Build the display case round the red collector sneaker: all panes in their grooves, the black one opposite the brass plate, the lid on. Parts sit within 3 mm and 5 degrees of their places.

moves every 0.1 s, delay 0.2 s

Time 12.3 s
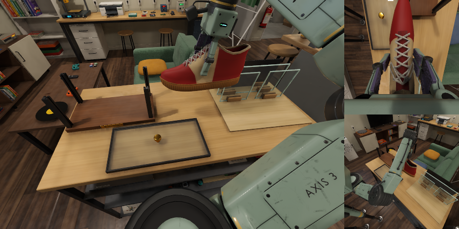C547 R524550353483599499487499599055e572529281 E506547

R500499500
hold
hold
hold
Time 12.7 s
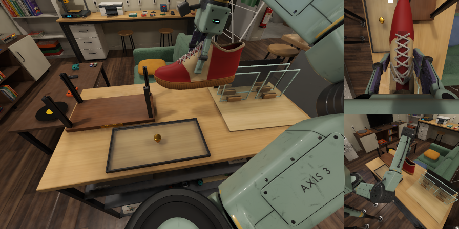C547 R521549353483598499487499599055e571530283 E506547

R489498501
R475498503e493503516
R459499505e487504526
R450499506e481498526
R445498506500499501500e477499530
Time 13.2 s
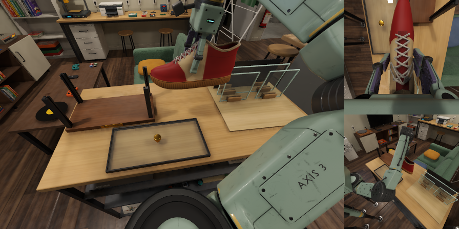C547 R515549353483598499487498599055e570530286 E506547

R443498506e473502534
R444499507
R445499507
R445498506e466502530
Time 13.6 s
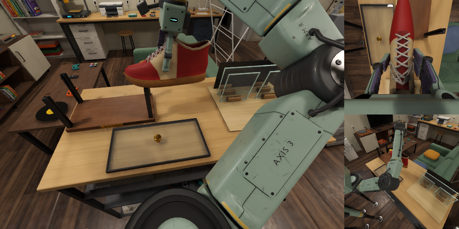C547 R493549356482598499486499599055e560530300 E506547

R445498506e464503528
R444499507501499501500
R444499506
R444498506
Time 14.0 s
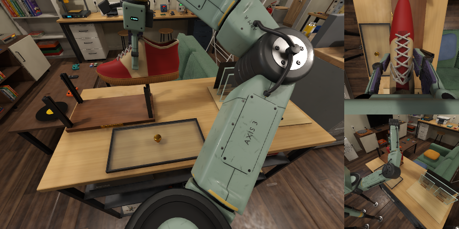C547 R469549359482598499486499599055e545530312 E506547

R446500507
R453508506e463510517
R461517505
R476525504501500501500
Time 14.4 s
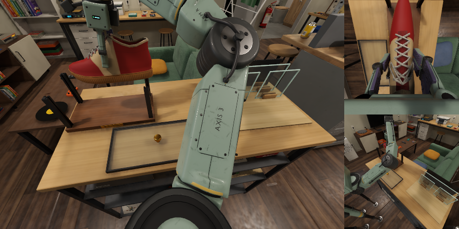C547 R446549362482598499485499599055e526528320 E506547

R488528502
R497528500
R500527500
R501525500
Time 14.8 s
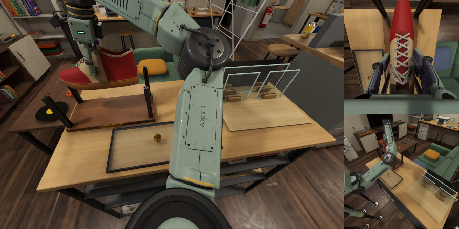C547 R434559363481598500485497599055e519535326 E506547

R501526500e508510503
R501526500e508509502
R501525500
R500525499
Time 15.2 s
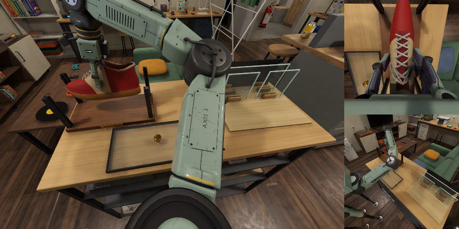C547 R433571364481598500485497599055e522540328 E506547

R500525500
R500522500
R501519500
R501511500
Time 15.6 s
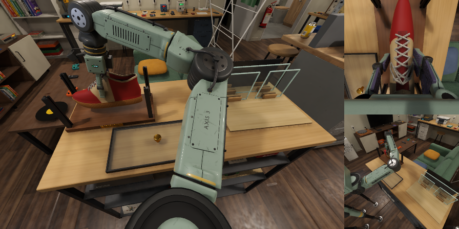C547 R433582364481598500485497599055e525545329 E506547

R500504499
R500500499
hold
hold
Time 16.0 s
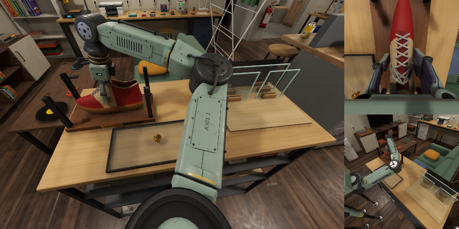C547 R433589364481598500485497599055e526549330 E506547

hold
R500501500
R500504499500499499500
R500505499e500499500
R500504500e502499499
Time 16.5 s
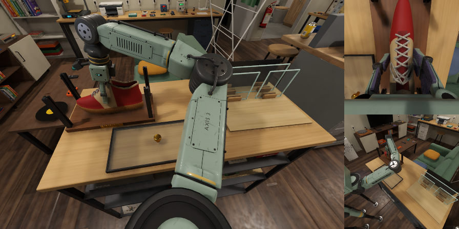C547 R433589363482598500485497599055e526549330 E506547

hold
R500500500
hold
hold
R500501500500500500540
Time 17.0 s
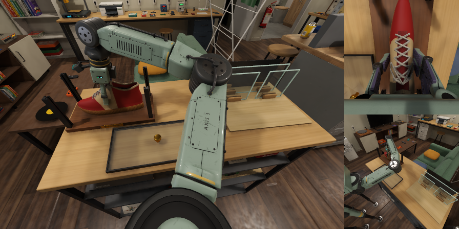C547 R433591363482598499484498599055e526549330 E506547

R500501500500500500540
R500501500501500500540
R500500500501500500537
hold
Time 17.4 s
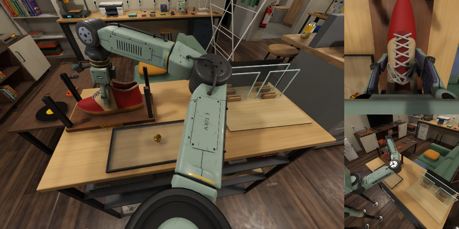C547 R433591363482598499484498599062e526549330 E506547

hold
hold
hold
hold
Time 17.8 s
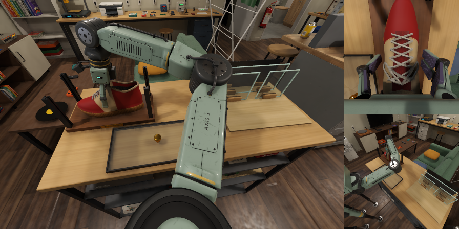C547 R433591363482598500484497599099e526549330 E506547

hold
R500488499
R500475500
R500460500
R500451500e489476493
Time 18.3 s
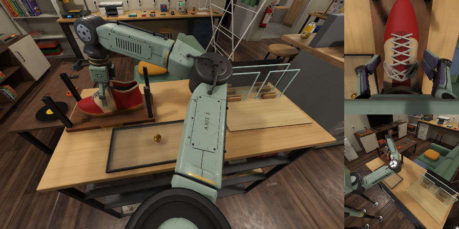C547 R433588363482598500484497599099e526548330 E506547

R501447500e487473491
R504449500500498500497e488477492
R515466501500491499500e497488495
R525484503500485498494e508498497
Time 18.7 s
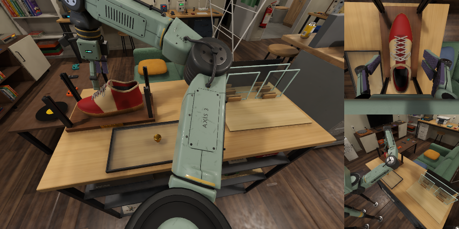C547 R434567363482598500484497599099e522539327 E506547

R531496505500482498500e514504499
R531499505500481498497
R530501504501481497500
R531501504501481497497
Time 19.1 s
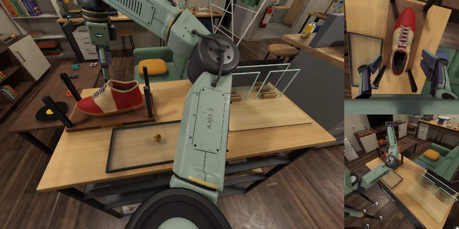C547 R444560365484599497463497593092e524537325 E506547

R531501504501482498500
R531500505501482498497
R530500504501482498500e514502496
R531500504501481497497
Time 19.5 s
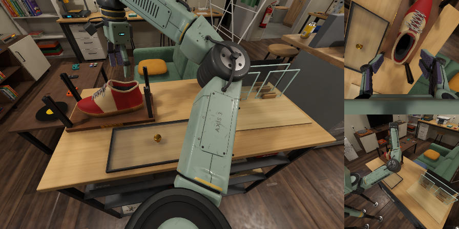C547 R458560366488599495438497579087e531540325 E506547

R531500504502481498500e515500494
R531500504502481498497e517494489
R530500504502482498500e516494489
R531500504501482498497e515500492
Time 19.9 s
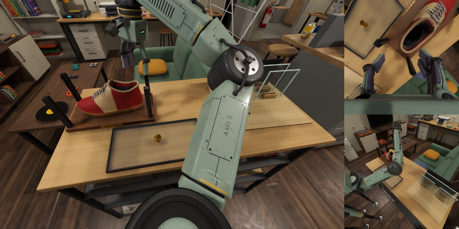C547 R469560368492600494421498561082e538541323 E506547

R531500505501481499500e516501492
R531500505502482499497e516499491
R530500504502482499500e516498489
R530500504502481499497e516498488
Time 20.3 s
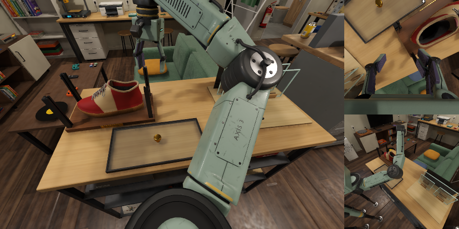C547 R484560370496600495406498533075e545540319 E506547

R531500505502481499500e515498489
R532500505501481499497e515499488
R531500504501482499500e513499489
R530500504500482500497e512498489
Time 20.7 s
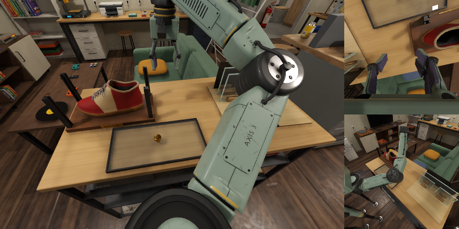C547 R496560372498600497400498510070e552540314 E506547

R530500504499481500500e510496489
R531500504499481499497e509495489
R530500504499482499500e507494490
R530500504499482499497e505493491
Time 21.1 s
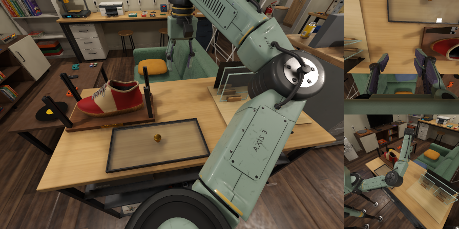C547 R509560373499600497402498482064e557539309 E506547

R531500504498481499500e504492491
R530500504498481498500e501491493
R531500504498481498500e501491493
R531500504498482498495e500492494
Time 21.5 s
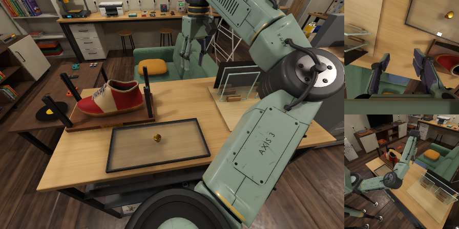C547 R524560375501600494412498452058e560536305 E506547

R531499504498482497500e500492494
R531500504498481497495e500494496
R530500504498481497500e500496497
R530500504498482497497e500497498
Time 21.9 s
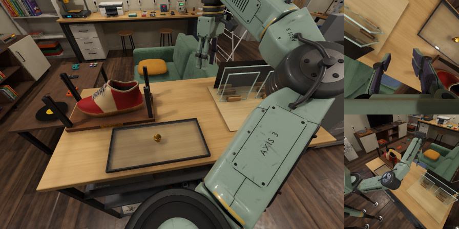C547 R537560377507599492429499430053e560533302 E506547

R530500504499482497500e502499499
R530500504499482497497e503501498
R530500505499482497500e503501498
R531500505499481496497e503501497
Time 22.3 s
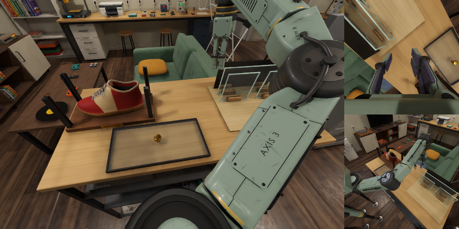C547 R549560378512599491448499415048e560532301 E506547

R530500504499481496500e504501495
R530500504500481497497
R530500504500482497500
R530502505500482496500
